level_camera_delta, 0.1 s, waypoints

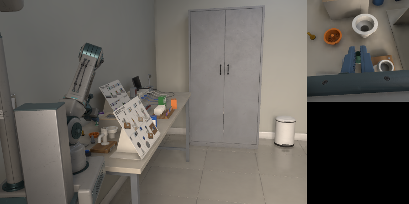R -366 488 1713, 23 64 73, 95 -1 -30, 9. Base. Camera 654, -1 22 97, 100 4 0

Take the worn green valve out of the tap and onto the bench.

R423536555500482501491 B500500500
